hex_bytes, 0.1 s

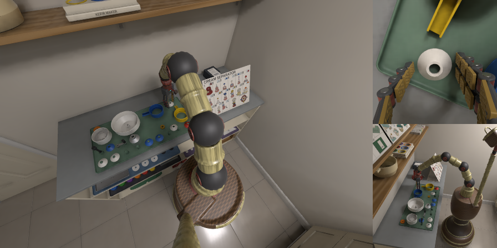R -137 798 708, 0 100 0, -55 0 -84, 70. Base. Camera 821, 0 85 53, 100 0 0

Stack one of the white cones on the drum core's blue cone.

8008008008008008008C4800800800
